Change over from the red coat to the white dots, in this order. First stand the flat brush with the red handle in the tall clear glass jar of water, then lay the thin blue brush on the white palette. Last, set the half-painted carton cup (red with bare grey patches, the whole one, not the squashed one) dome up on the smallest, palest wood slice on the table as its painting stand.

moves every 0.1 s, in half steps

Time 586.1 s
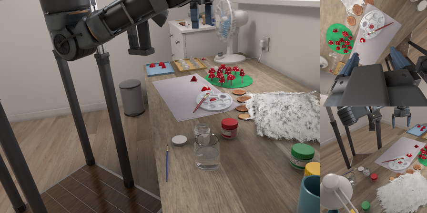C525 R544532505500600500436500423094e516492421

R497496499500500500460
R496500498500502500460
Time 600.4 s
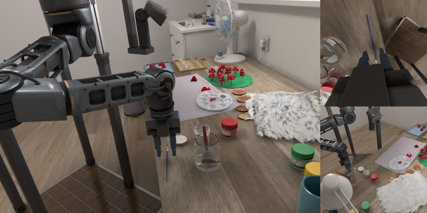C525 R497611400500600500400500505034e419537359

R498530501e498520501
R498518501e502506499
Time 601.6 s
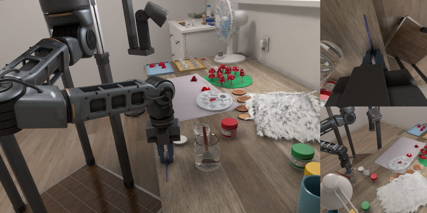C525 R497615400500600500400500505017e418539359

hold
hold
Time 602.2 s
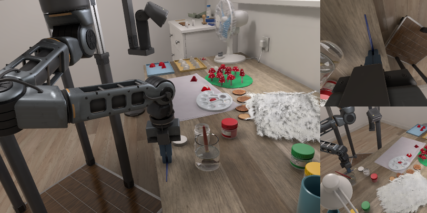C525 R497615400500600500400500505005e419540359

R499478506
R493464514
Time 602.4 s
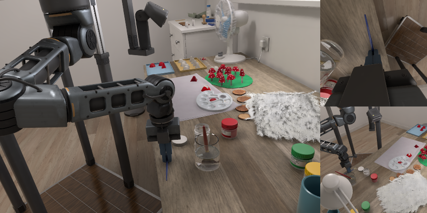C525 R497614400500600500400500505005e418539359

R488454529
R491458552
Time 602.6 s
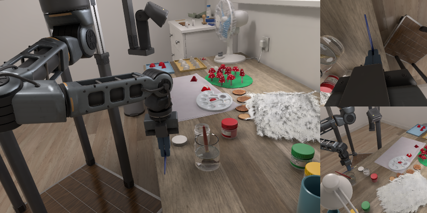C525 R496609403501600500400501505005e418537359

R500464575498498501500e554488495
R513478595e586500495
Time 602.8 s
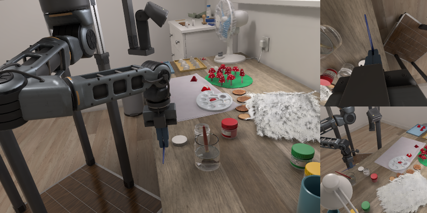C525 R496606408501600500400501505005e423536358

R526488603500496500500
R535496609
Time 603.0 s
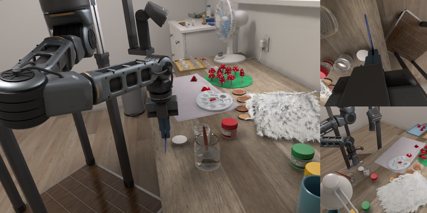C525 R499605421500600500400500503005e435537358

R539498609500498500500
R541498608500498500500e639522535
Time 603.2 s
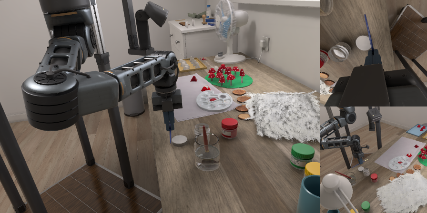C525 R502605430500600500400500503005e449541361

R542498609500496500500e637520543
R545496607e633522555
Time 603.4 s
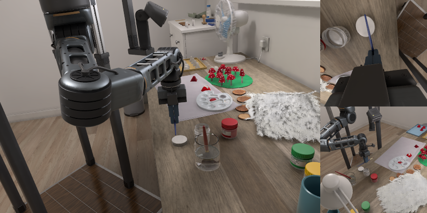C525 R508605444500600499400500501005e464542366

R550496604502498499500e625516565
R555496600502496499500
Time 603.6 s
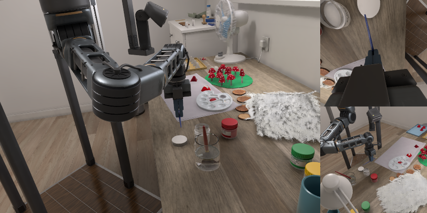C525 R513605455500600500400500500005e478544372

R558496598
R563496598500498500500e601508582
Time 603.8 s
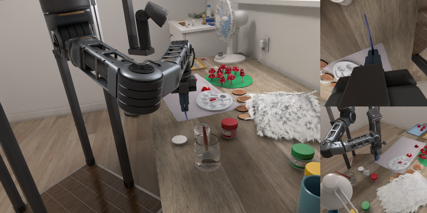C525 R519604466500600500400500499005e490546381

R563496595500498500500e591504586
R566496595502496499500e582500587
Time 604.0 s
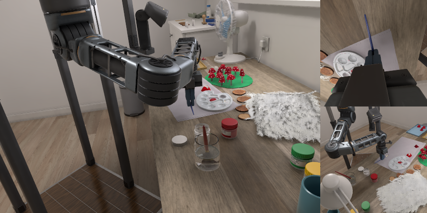C525 R526604476499600499400499498005e500546390

R565496594e572500586
R561496587501498497500e562500586
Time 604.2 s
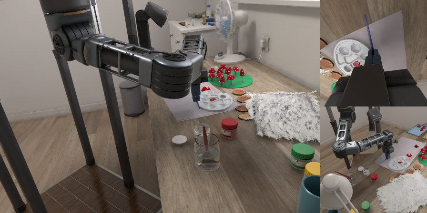C525 R532604484499600500400499497005e508546399

R555496581e552496578
R541496561500498500500
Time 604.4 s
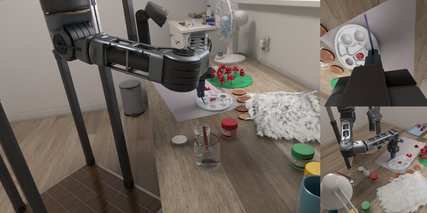C525 R539604495500600500400500497005e514545409

R528496542
R516496523
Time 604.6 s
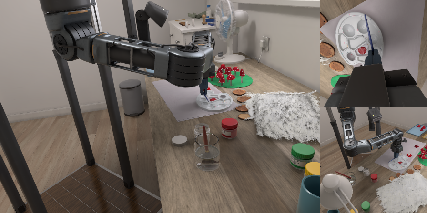C525 R543604500499600499400499496005e517545414

R507496510
hold
